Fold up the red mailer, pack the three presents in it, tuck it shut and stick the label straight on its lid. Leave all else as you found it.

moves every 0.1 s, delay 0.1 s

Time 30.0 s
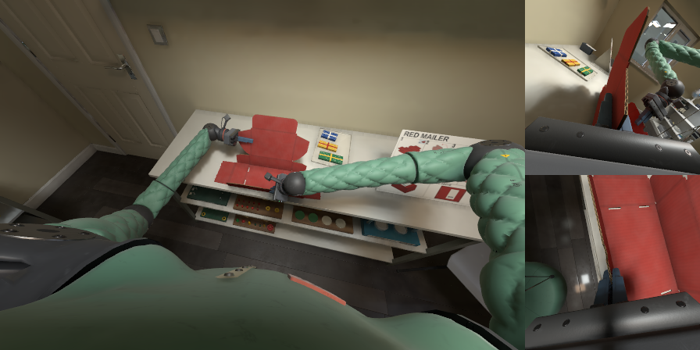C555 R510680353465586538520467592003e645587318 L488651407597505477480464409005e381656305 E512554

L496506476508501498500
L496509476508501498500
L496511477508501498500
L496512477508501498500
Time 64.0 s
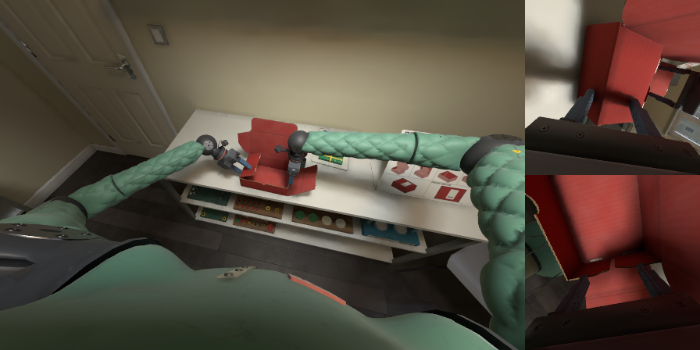C555 R535673370500600499524501597084e645583320 L480672377569571490569430483059e345628300 E512554

L502509500503502525494
L501508500503502525500
L502509500503502524500
L501509500505501524500
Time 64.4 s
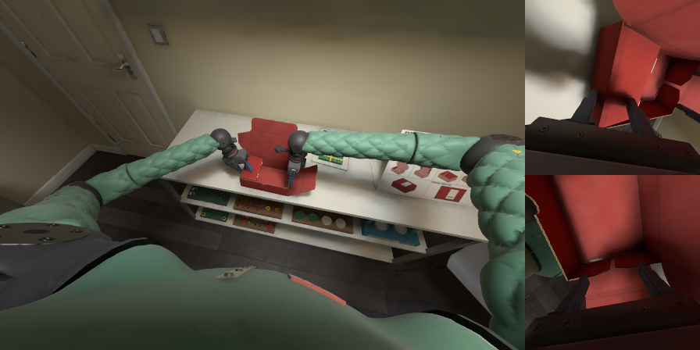C555 R535673370500600499525501597084e645583319 L481675378540591491588459477052e352626313 E512554

L501510499506500524497
L500510499506499522500
L500513499505500520491
L498519499503500512500
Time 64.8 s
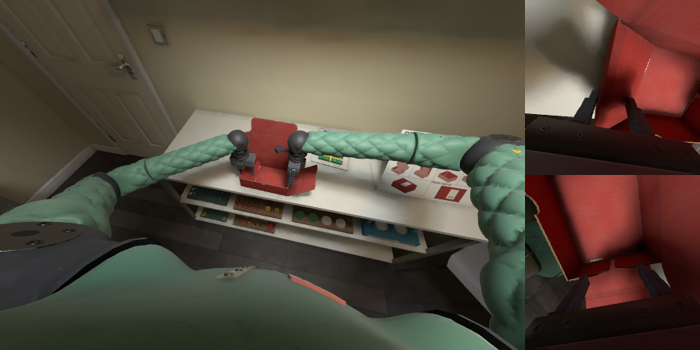C555 R534673370500600499525501597084e645583319 L480680378507600498597493476043e362628323 E512554

L498523498501500504494
L496518498
L498507499500500500488
L496500500
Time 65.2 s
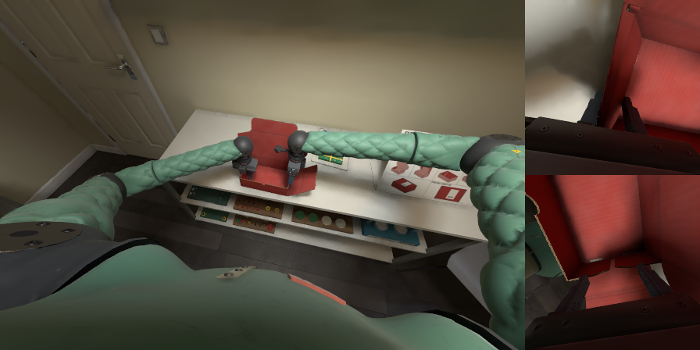C555 R534673370500600499524501597084e645583320 L479686378500600500597500476030e365630324 E512554

L495498500500500500490
L493497501500500500490
L492497501500500501490
L494497500501500502490
